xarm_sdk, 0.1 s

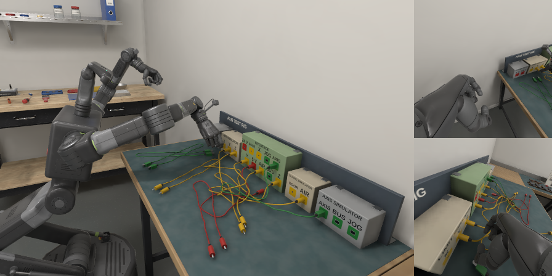R 673 -147 62, 36 4 -93, 12 -99 0, 14, tips 17 26 106, 17 67 108, 6 44 74, -10 41 66, -22 39 60. L 441 312 271, 8 -47 -88, -99 -17 0, 13, tips 17 -27 106, 17 -67 108, 6 -44 74, -10 -40 66, -21 -39 59. Base. Camera 269 -1213 531, 29 89 -35, 95 -30 2
right.set_servo_cartesian([672.5, -147.0, 62.0, 179.9, -21.0, 6.9])
right.set_gripper_position(125)
right.move_thumb(16.7, 26.4, 106.5)
right.move_index(17.5, 67.3, 107.6)
right.move_middle(6.3, 43.8, 73.8)
right.move_ring(-9.5, 40.6, 66.3)
right.move_little(-21.6, 39.0, 60.0)
left.set_servo_cartesian([441.1, 312.4, 271.3, -179.9, -28.8, -80.2])
left.set_gripper_position(119)
left.move_thumb(16.9, -26.8, 106.4)
left.move_index(17.3, -66.8, 107.6)
left.move_middle(6.1, -43.7, 73.8)
left.move_ring(-9.8, -40.3, 65.8)
left.move_little(-21.2, -39.1, 59.2)
base.move(0.0, 0.0, 0.0)

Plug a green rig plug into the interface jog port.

right.set_servo_cartesian([666.7, -148.2, 64.9, 179.9, -21.0, 6.9])
right.set_gripper_position(121)
right.move_thumb(16.7, 26.4, 106.4)
right.move_index(17.1, 67.3, 107.6)
right.move_middle(6.3, 43.7, 73.4)
right.move_ring(-9.6, 40.6, 65.5)
right.move_little(-21.5, 39.0, 59.5)
left.set_servo_cartesian([440.9, 312.3, 271.3, -179.8, -28.8, -80.3])
left.move_thumb(17.1, -26.3, 105.7)
left.move_index(16.9, -66.6, 107.5)
left.move_middle(6.1, -43.6, 73.6)
left.move_ring(-9.8, -40.3, 65.9)
left.move_little(-21.5, -38.8, 58.7)
base.move(0.2, 0.1, 0.0)
